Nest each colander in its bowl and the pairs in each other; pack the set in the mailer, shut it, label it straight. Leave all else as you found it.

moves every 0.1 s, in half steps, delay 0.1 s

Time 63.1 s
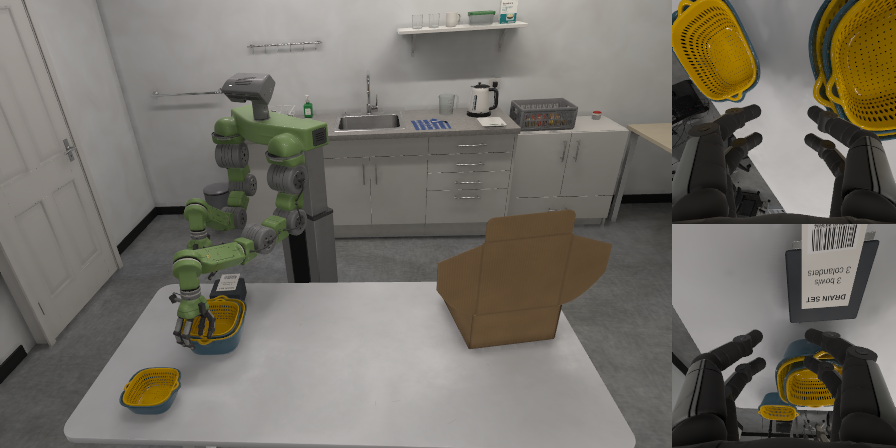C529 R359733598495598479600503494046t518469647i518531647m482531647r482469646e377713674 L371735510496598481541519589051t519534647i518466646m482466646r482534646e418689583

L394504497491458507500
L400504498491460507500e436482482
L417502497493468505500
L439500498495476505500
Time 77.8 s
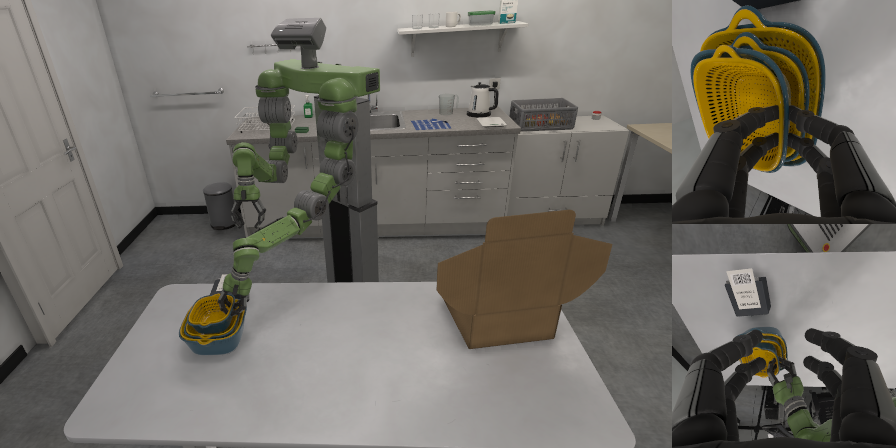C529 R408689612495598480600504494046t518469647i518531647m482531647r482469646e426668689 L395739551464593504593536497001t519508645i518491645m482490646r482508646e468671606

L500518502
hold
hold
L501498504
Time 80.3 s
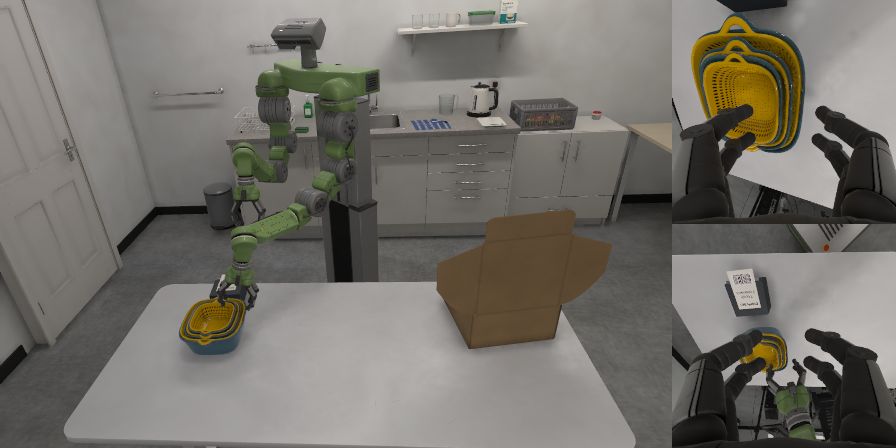C529 R408689612495598480600504494046t518469647i518531647m482531647r482469646e426668689 L401732551474597501597526498069t519543647i518458647m482457647r482543647e469668608

L503544504
L499552504
L494548503
L492546501498498500500
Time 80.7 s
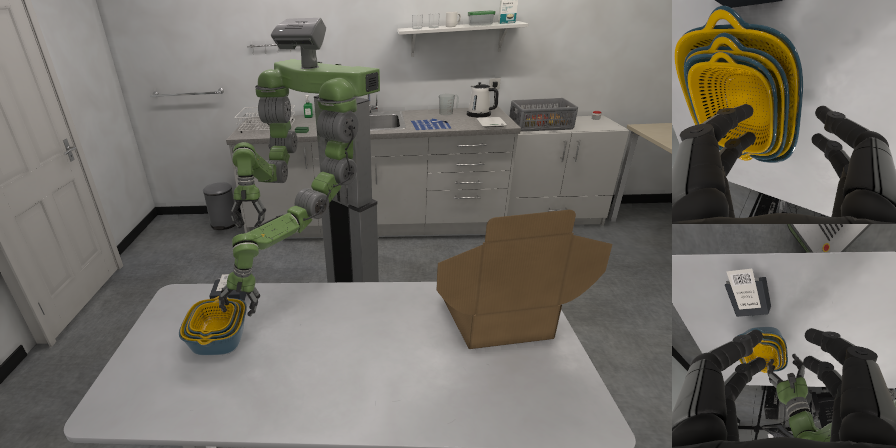C529 R408689612495598480600504494046t518469647i518531647m482531647r482469646e426668689 L401740552474597501597526498069t519543647i518458647m482457647r482543647e469670608

L490542502
L490538504
L492534503
L494518503
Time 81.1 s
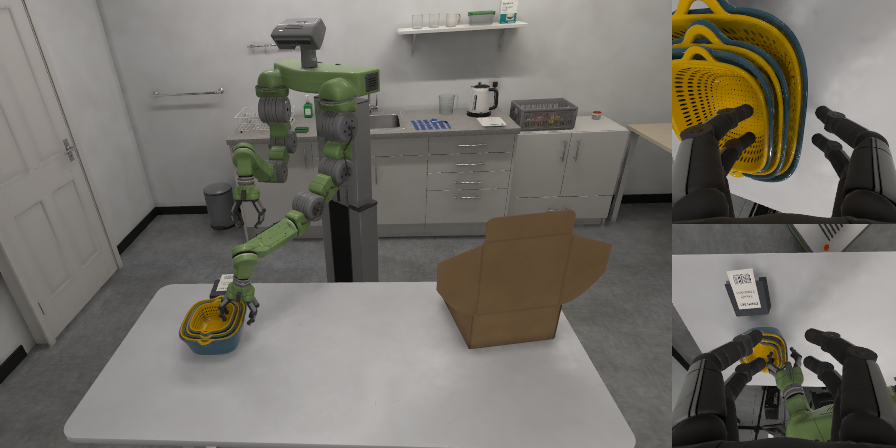C529 R408689612495598480600504494046t518469647i518531647m482531647r482469646e426668689 L398750552475597501597525499069t519543647i518458647m482457647r482543647e466672606

L498504502
hold
hold
hold
Lt500497500i500503500m500503500r500497500
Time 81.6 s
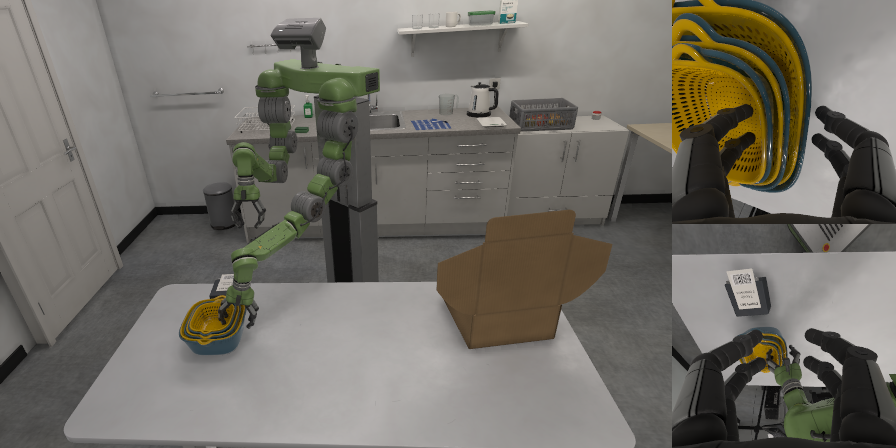C529 R408689612495598480600504494046t518469647i518531647m482531647r482469646e426668689 L398752552474597500597526499069t519543647i518458647m482457647r482543647e466672606

Lt500495500i500505500m500505500r500495500
hold
Lt500495500i500505500m500505500r500495500
Lt500495500i500505500m500505500r500495500
Lt500495500i500505500m500505500r500495500
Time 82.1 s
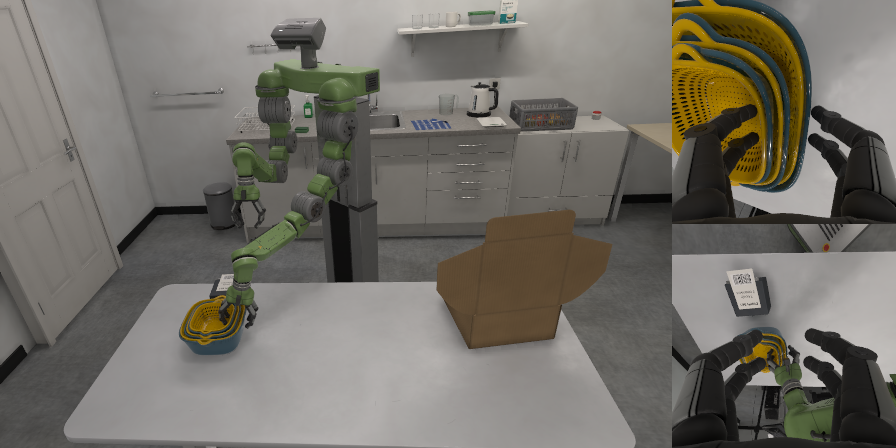C529 R408689612495598480600504494046t518469647i518531647m482531647r482469646e426668689 L398752552474597500597526499058t519537647i518463647m482463647r482538647e466672606

Lt500495500i500505500m500505500r500495500
Lt500495500i500505500m500505500r500495500
Lt500495500i500505500m500505500r500495500
Lt500495500i500505500m500505500r500495500
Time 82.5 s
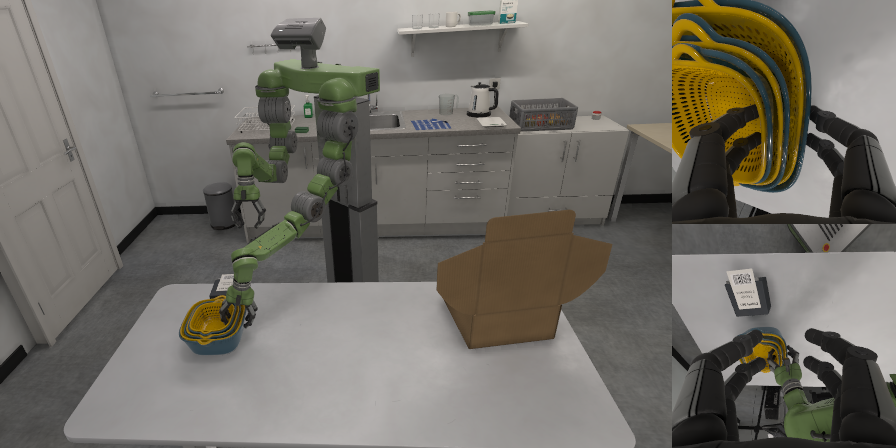C529 R408689612495598480600504494046t518469647i518531647m482531647r482469646e426668689 L398752552474597500597526499046t519531647i518468647m482468647r482532647e466672606

Lt500495500i500505500m500505500r500495500
Lt500499500i500505500m500505500r500495500
Li500505500m500505500r500495500
Li500501500m500505500r500498500
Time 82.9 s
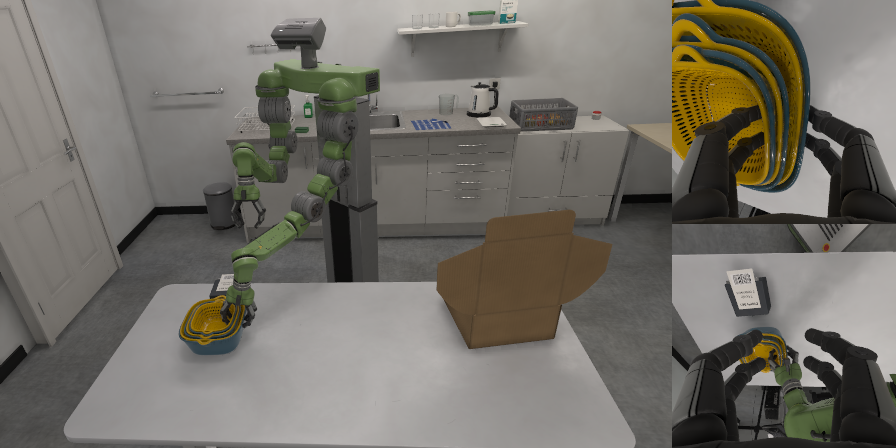C529 R408689612495598480600504494046t518469647i518531647m482531647r482469646e426668689 L398752552474597500597526499039t519528647i518473647m482473647r482527647e466672606

Lt500494498i500506498m500506498r500493498
Lt500484495i500520493m500519493r500479493
Lt500475491i500532486m500531486r500466485
Lt500476490i500532485m500533484r500465483
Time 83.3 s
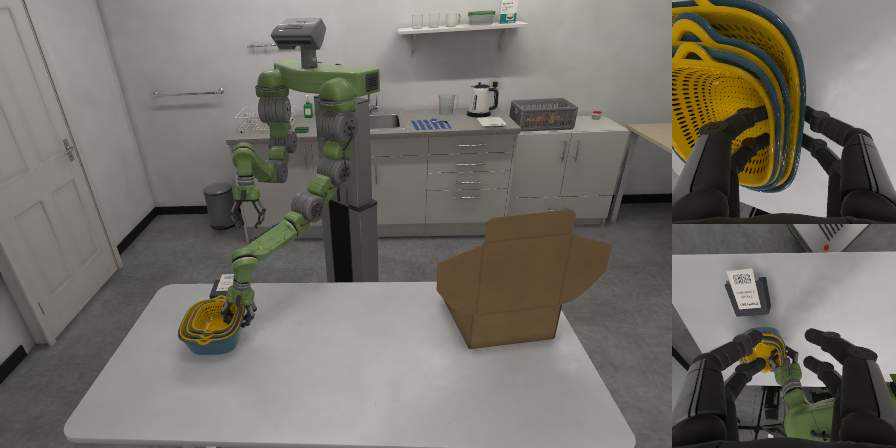C529 R408689612495598480600504494046t518469647i518531647m482531647r482469646e426668689 L398752552474597500597526499022t519521645i518483644m482482644r482520645e466672606

Li500527487m500529486r500469485
Lm500528487
hold
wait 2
R484504517 L500478502
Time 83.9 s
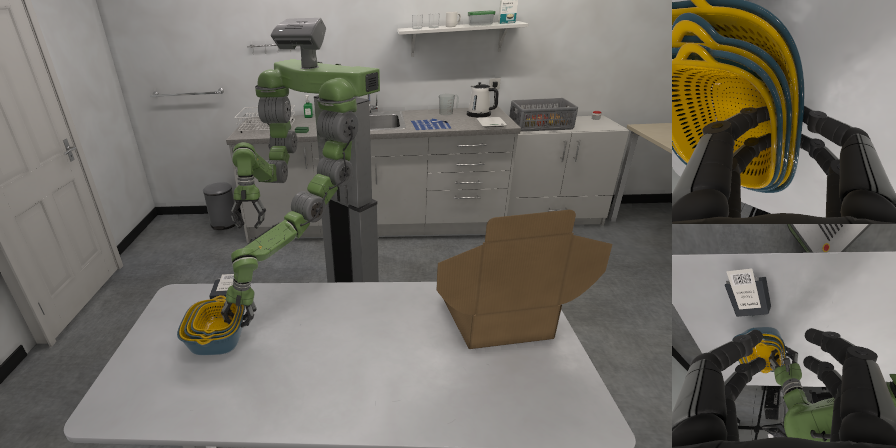C529 R408689612495598480600504494046t518469647i518531647m482531647r482469646e426668689 L398752552474597500597526499021t519520645i518483644m482483644r482520645e466672606

R465512532502500502500e495502521 L500456502
R445518549503500504500e496496537 L500434502e505494505
R430522560503500506500e498498525 L501418504t500481492i500528485m500529486e507492505
R424526567503500506500 L501404506i500530484m500530484r500471486
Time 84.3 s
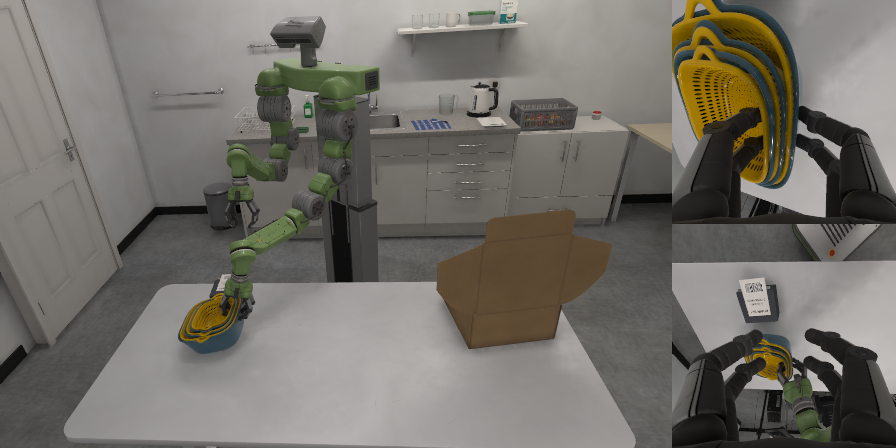C529 R399692619494598481600505494046t518469647i518531647m482531647r482469646e425668693 L398743552475597500597525499022t519519644i518482645m482481645r482519644e467671607

R422526567503502506500 L499392506
R420528567505502505500 L501398520500504502500
R420528567505500507500 L503408534503508504500
R420528567505500507500 L505430542503522504500
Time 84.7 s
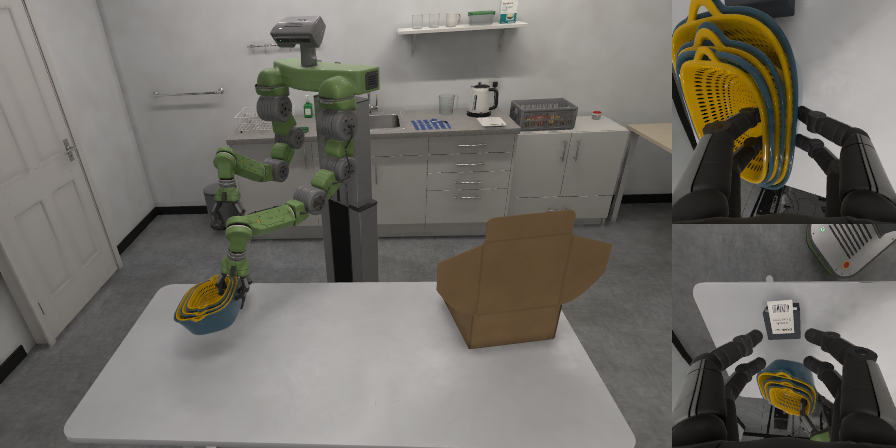C529 R381698633491598484599508493046t518469647i518531647m482531647r482469646e424671701 L398722554475597500597525497021t519519644i518482645m482481645r482519644e468667609

R420528567 L503450546503536506500i500531483m500531484r500472487
R420528567505502505500 L505464554503542506500
R420526567505502507500 L505470560503542506500
R420526567505500507500 L506474566503542506500
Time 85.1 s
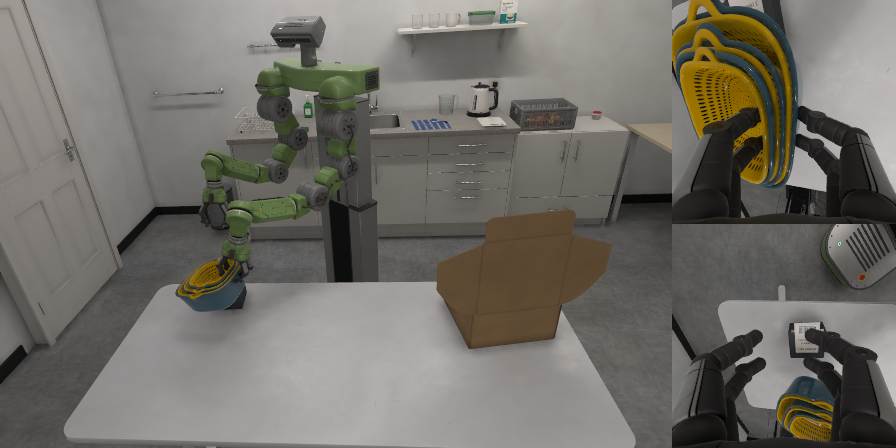C529 R363704647487598487599512493046t518469647i518531647m482531647r482469646e423674704 L399713565474596508593527474021t519519644i518482645m482481645r482519644e470665612

R422526567503500508500 L505476570503544508500
R425526563503502508500 L505478572505544507500
R432522557505502505500 L507478572505542505500t500482493i500532482
R446516545505500505500 L506478566503540506500
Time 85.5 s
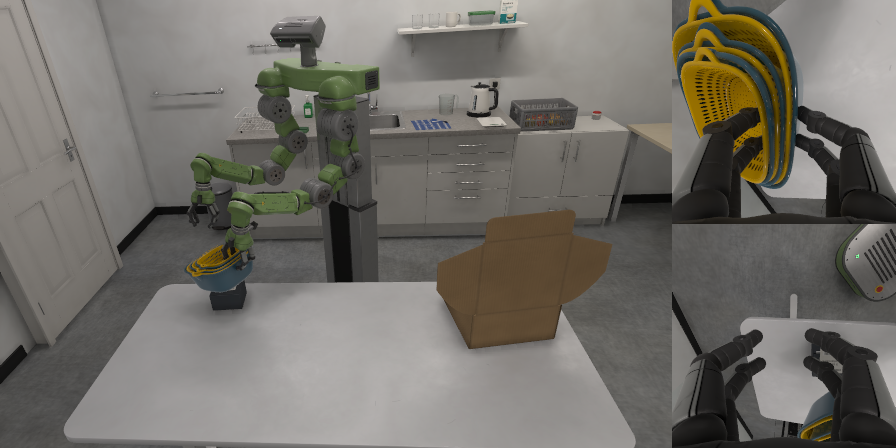C529 R346710661483598489598516493046t518469647i518531647m482531647r482469646e420676705 L400708580475595518579531447021t519519644i518482645m482481645r482519644e473664618

R464512530 L505480560503536506500
R484506515 L506484548505528505500
L503488534505520503500
L503492518
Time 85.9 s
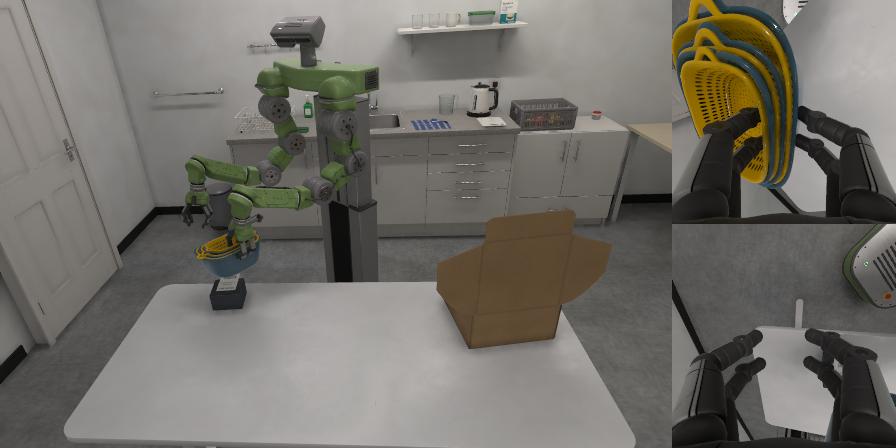C529 R339713666482598490598517494046t518469647i518531647m482531647r482469646e416676705 L401705591477594524564533431021t519519644i518482645m482481645r482519644e475664622

R502498500 L503496506502504502500
Lt500482493i500532481r500473488
hold
L502496502
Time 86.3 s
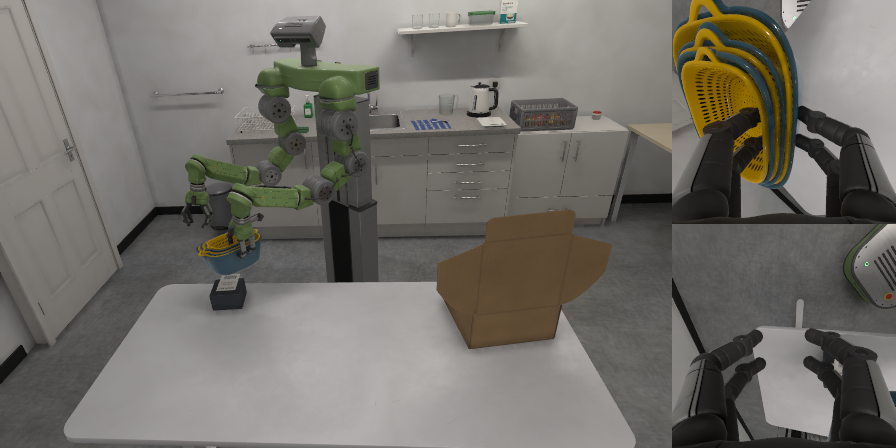C529 R339713666482598491598518494046t518469647i518531647m482531647r482469646e416676705 L401705592478594525562533429021t519519644i518482645m482482645r482519644e475663622

L502496502503500504500
R504498501
R506496501
L502496502502500502500
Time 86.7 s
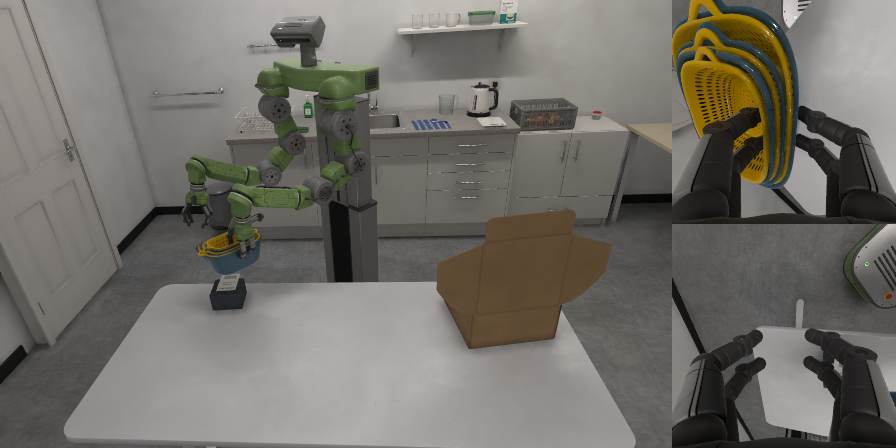C529 R339713666482598491598518494046t518469647i518531647m482531647r482469646e416676705 L401705593478594525562534429021t519519644i518482645m482482645r482519644e475663622

hold
hold
hold
B498503504
Lt500482493i500532480 B495509510
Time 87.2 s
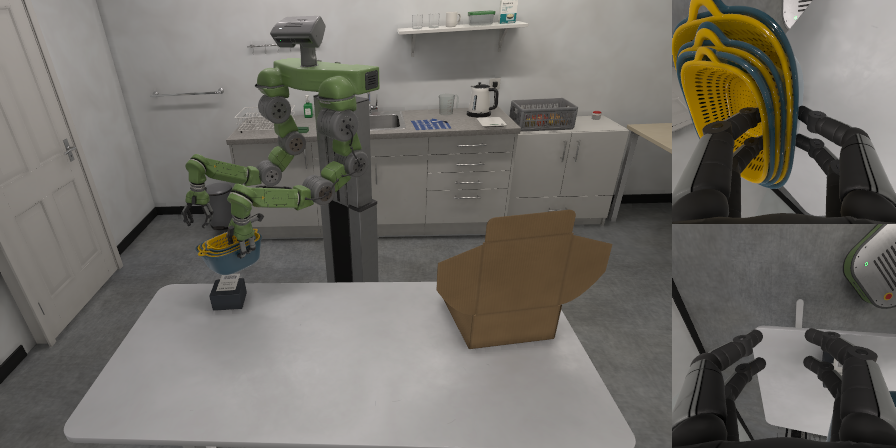C529 R339712666482598491598518494046t518469647i518531647m482531647r482469646e417676705 L401705593478594526562534429021t519519644i518482645m482482645r482519644e475663622

B491516517
B487523524
B483529532
B479535538
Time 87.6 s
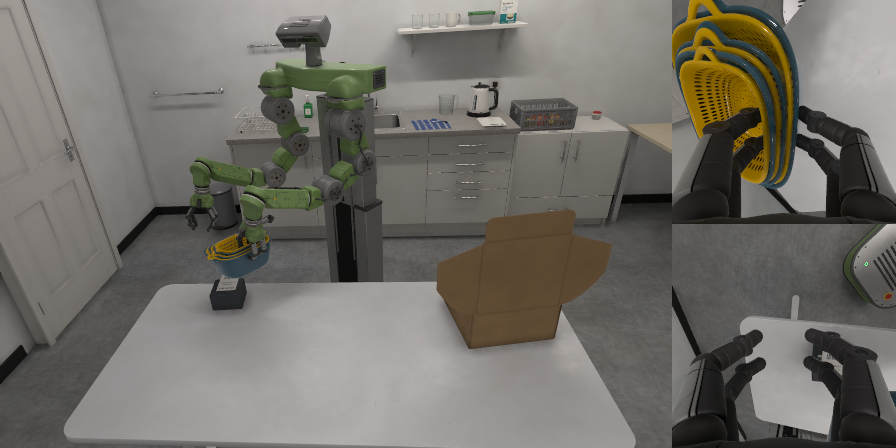C529 R349713656483598489598517500046t518469647i518531647m482531647r482469646e423676700 L414705586477594524566534433021t519520645i518482645m482482645r482519645e485663620

B476540544
B473545549
B471548554
B468552558
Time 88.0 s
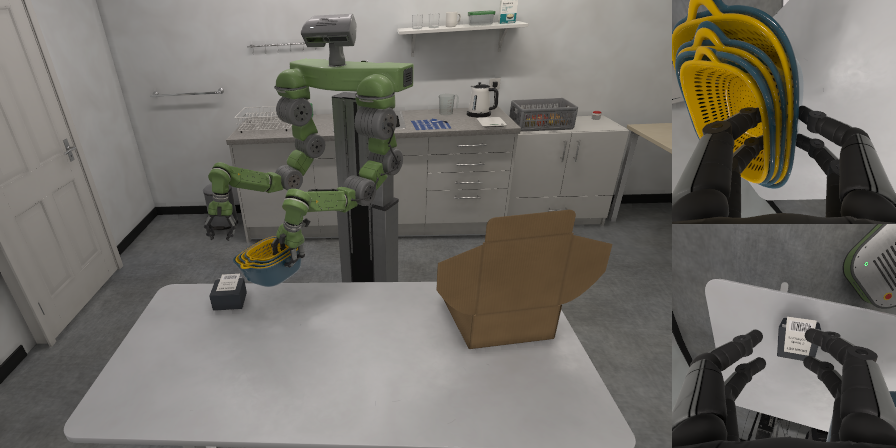C529 R379713629484598487597518515046t518469647i518531647m482531647r482469646e447676683 L455705570473594520576534444021t519520645i518482645m482482645r482519645e522663615

B466555561
B463558565
Lt500482493i500533479r500473489 B462559567
B461561568
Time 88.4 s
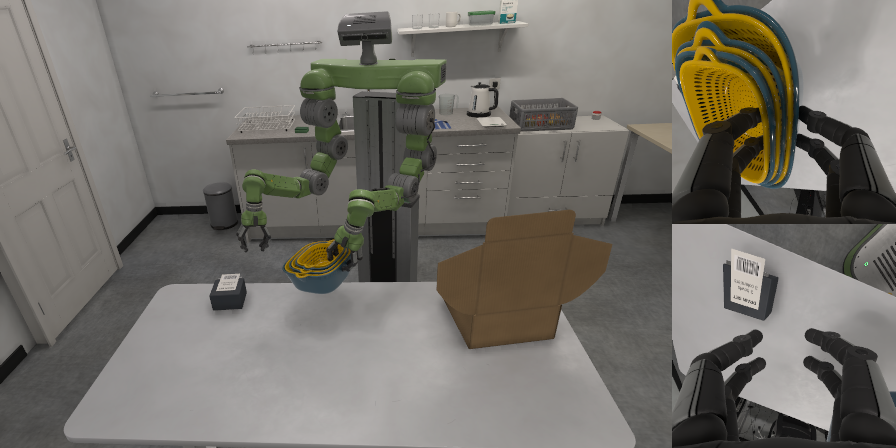C529 R415713606487598485593518531046t518469647i518531647m482531647r482469646e468676673 L499705561470594515584534458021t519520645i518482645m482482645r482519645e552663616

B462561568
B462561568
B462560568
B463558565
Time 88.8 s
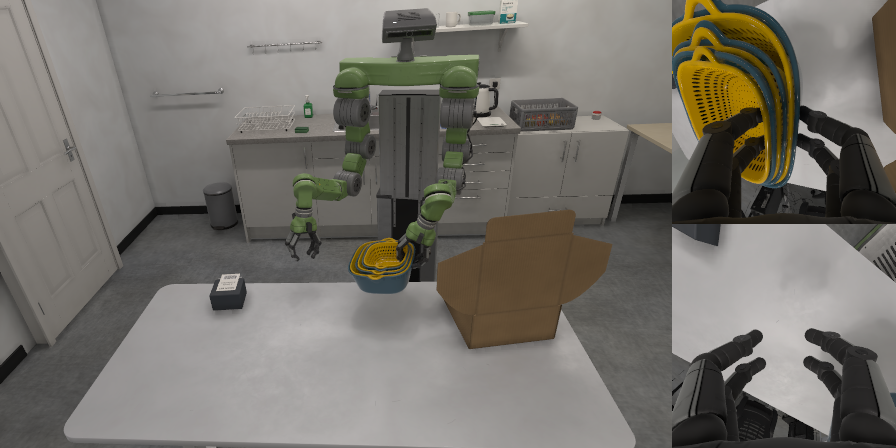C529 R464712588490598482585518550046t518469647i518531647m482531647r482469646e502676663 L556705561467594509591534476021t519520645i518483644m482483645r482520645e596663625

B465555563
B467553559
B469550555
L496496503 B472546551
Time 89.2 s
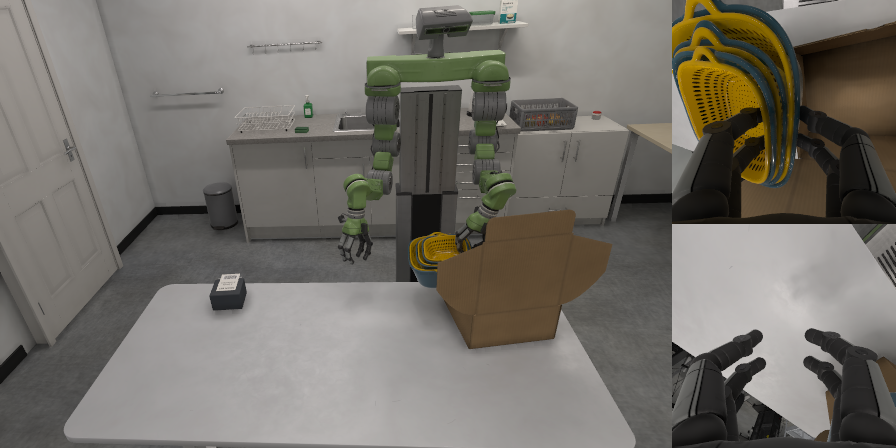C529 R515712579493598480573518566046t518469647i518531647m482531647r482469646e541676661 L610705572466594502594534495021t519520645i518483644m482483645r482520645e641663645

B476540546
B479535540
R494502501 B482530533
B486525526
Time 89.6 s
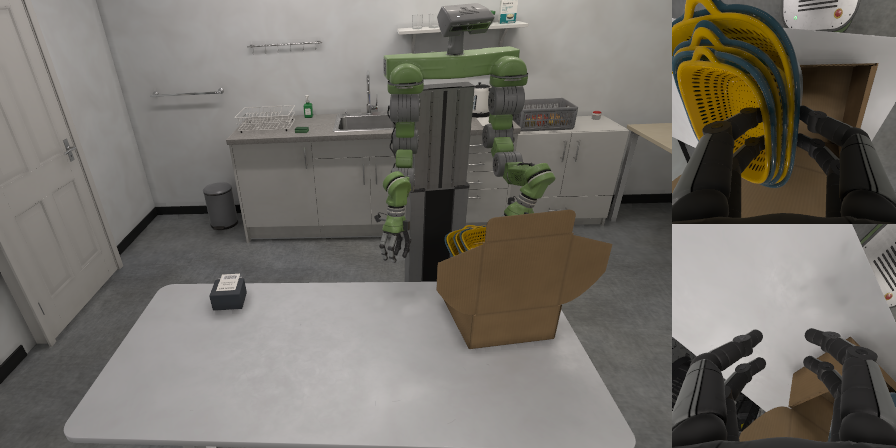C529 R543712579496598480565518574046t518469647i518531647m482531647r482469646e557676663 L639705582466594498594534505021t519520645i518483644m482483645r482520645e659663657

B490518519
B494511512
B497505506
hold
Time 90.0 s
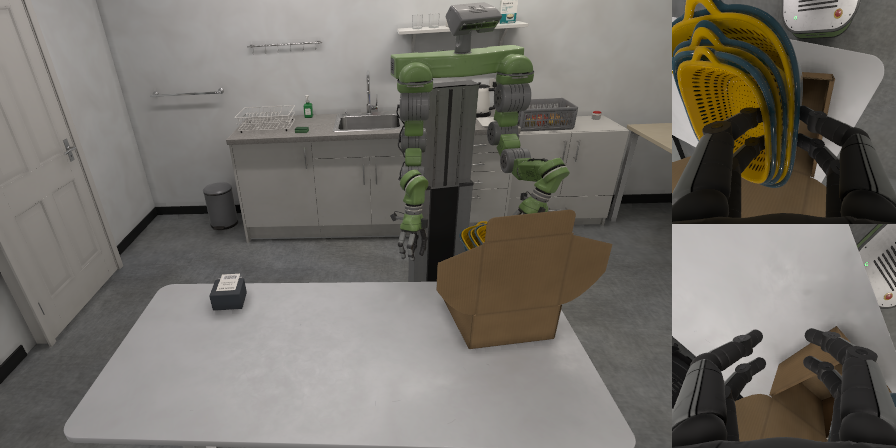C529 R556712580497598479561518577046t518469647i518531647m482531647r482469646e568676665 L652705589466594496593534510021t519520645i518483644m482483645r482520645e669663665

hold
hold
hold
hold
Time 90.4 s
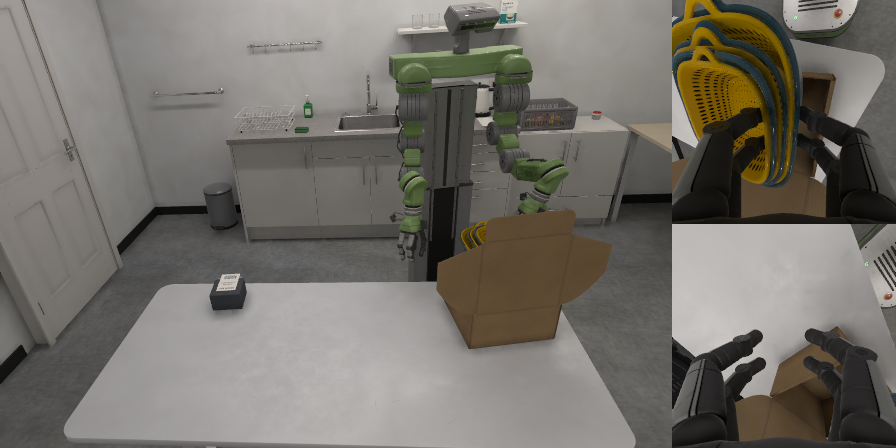C529 R555713580497598480561518577046t518469647i518531647m482531647r482469646e568676665 L651705588466594496594534510021t519520645i518483644m482483645r482520645e670663666

hold
Li500532479m500528485
hold
hold
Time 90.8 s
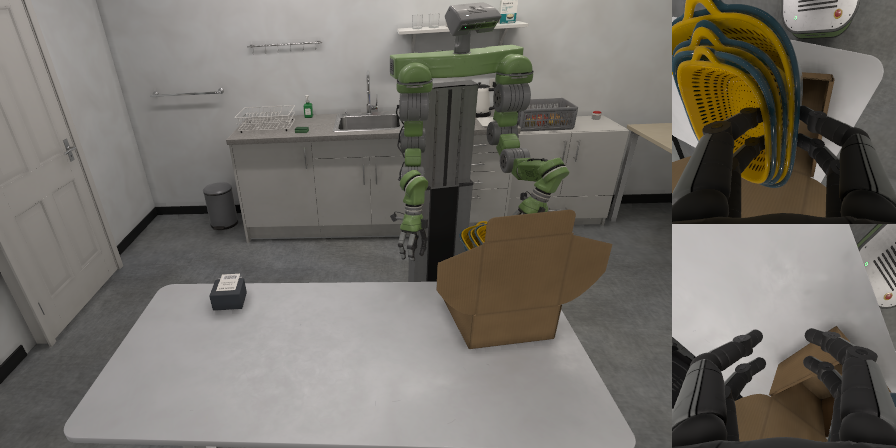C529 R556712580497598480561518577046t518469647i518531647m482531647r482469646e568676665 L651705588466594496593534510021t519520645i518483644m482483645r482520645e670663666

L491496483
L486496464
L481494444498502502500
L478496437
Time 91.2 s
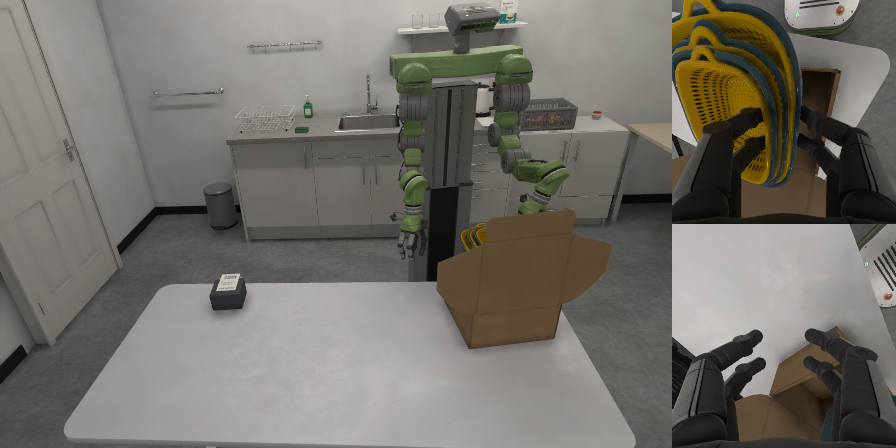C529 R555712580497598480561518577046t518469647i518531647m482531647r482469646e568676665 L649705583466594497594534510021t519520645i518483644m482483645r482520645e669663662

L479496445
L486496462498500502500
L491494483
hold
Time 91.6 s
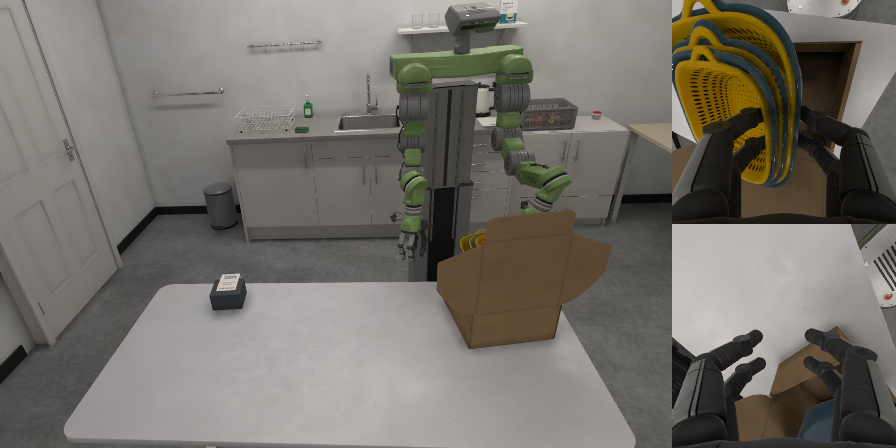C529 R555713580497598480561518577046t518469647i518531647m482531647r482469646e568676665 L645705572466594497594534509021t519520645i518483644m482483645r482520645e668660651

hold
hold
hold
hold
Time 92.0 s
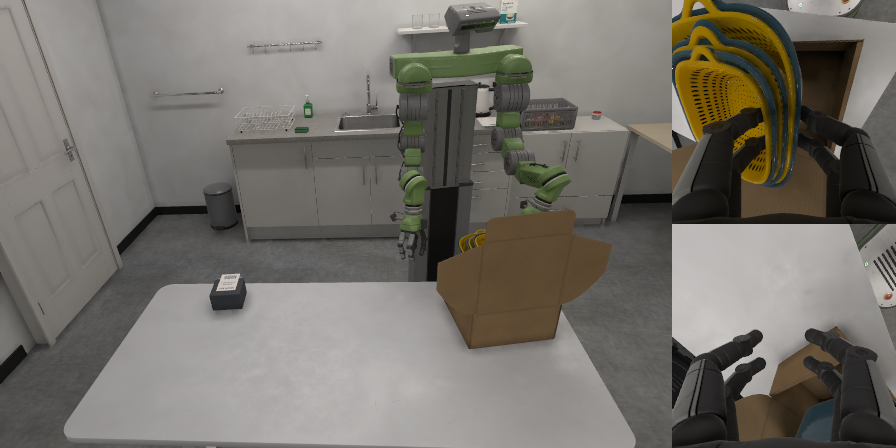C529 R555712580497598480561518577046t518469647i518531647m482531647r482469646e568676665 L645705572466594497594534509021t519521645i518483644m482483645r482520645e668660650

L502496502
L502496502
hold
L503496504
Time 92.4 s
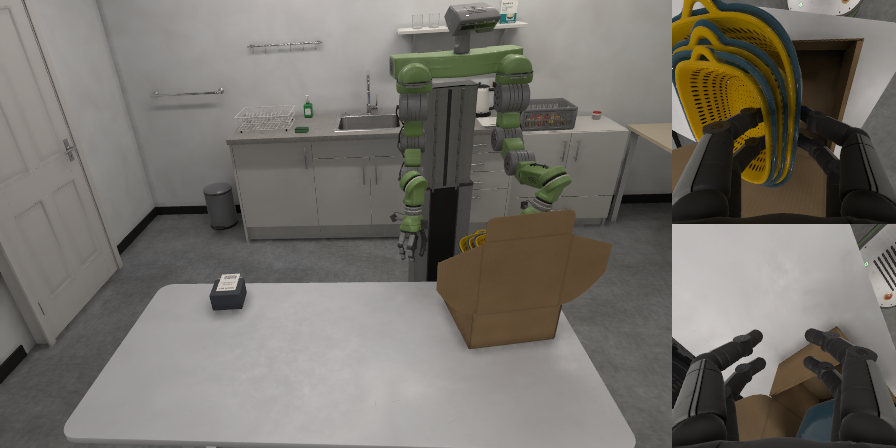C529 R555713580497598480561518577046t518469647i518531647m482531647r482469646e568676665 L645705572466594497594534509021t519521645i518483644m482483645r482520645e668660650

hold
hold
L499518494500500500500
L500542488500500498500
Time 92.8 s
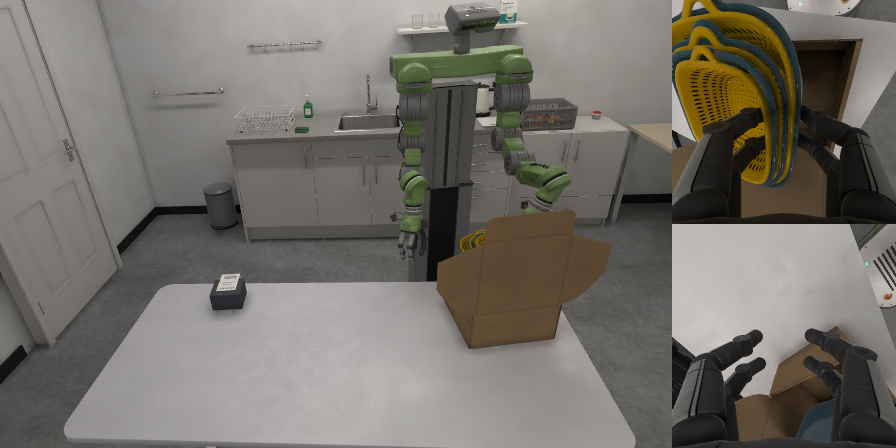C529 R555712580497598480561518577046t518469647i518531647m482531647r482469646e568676665 L645705571466594496594534509021t519521645i518483644m482483645r482520645e668660650

L499562482498500498500
L498574476497498496500
L498580476497498494500
L499576478495500495500
